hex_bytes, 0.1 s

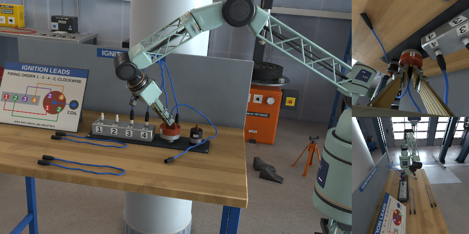R 4 575 1560, 52 76 39, -59 -1 81, 17. Base. Camera 692, 2 34 94, 100 -7 0

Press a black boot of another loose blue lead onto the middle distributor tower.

800800800800800800FFF800800800
